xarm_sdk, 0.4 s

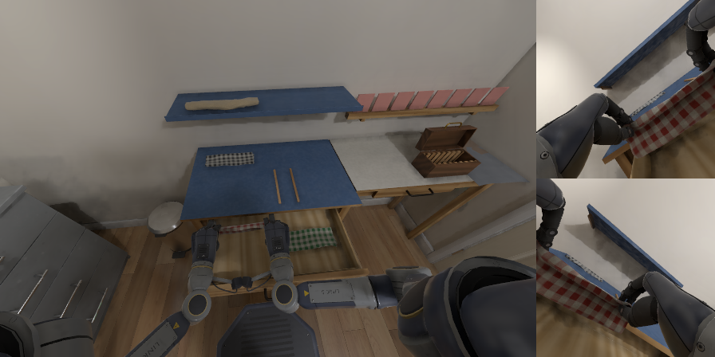R 405 -46 849, 77 1 -64, 64 3 77, 0, tips 16 44 122, 23 57 125, 5 56 124, -10 43 56, -22 42 51. L 405 142 851, 77 0 -64, -64 4 -77, 0, tips 15 -40 126, 25 -52 126, 7 -53 127, -10 -43 56, -22 -41 51. Base. Head -6 49. Camera 102 -15 1443, 66 -6 -75, -10 -100 -1
right.set_servo_cartesian([404.9, -46.1, 849.3, 129.9, 0.9, 91.7])
right.set_gripper_position(0)
right.move_thumb(16.1, 43.7, 122.4)
right.move_index(23.2, 57.4, 124.5)
right.move_middle(5.4, 56.4, 123.7)
right.move_ring(-10.2, 42.8, 55.8)
right.move_little(-21.9, 41.9, 51.0)
left.set_servo_cartesian([405.1, 142.3, 851.0, -129.7, 1.7, -91.6])
left.set_gripper_position(0)
left.move_thumb(15.3, -39.5, 125.8)
left.move_index(24.6, -51.5, 126.1)
left.move_middle(6.9, -53.2, 126.6)
left.move_ring(-9.9, -42.9, 56.1)
left.move_little(-21.7, -41.5, 51.1)
base.move(0.0, 0.0, 0.0)
head.move(-5.7, 48.7)

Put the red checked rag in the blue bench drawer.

right.set_servo_cartesian([410.8, -40.2, 846.5, 130.3, 1.2, 91.7])
right.move_thumb(16.9, 51.9, 119.1)
right.move_index(22.2, 51.9, 122.5)
right.move_middle(5.4, 52.2, 121.8)
right.move_ring(-10.7, 42.4, 56.1)
right.move_little(-21.4, 41.5, 51.5)
left.set_servo_cartesian([411.3, 148.3, 846.9, -130.1, 1.3, -91.6])
left.set_gripper_position(3)
left.move_thumb(17.0, -60.4, 118.3)
left.move_index(21.0, -40.1, 122.3)
left.move_middle(5.6, -42.8, 121.3)
left.move_ring(-10.2, -42.4, 56.2)
left.move_little(-21.2, -41.0, 51.6)
base.move(-1.8, -2.3, 0.1)
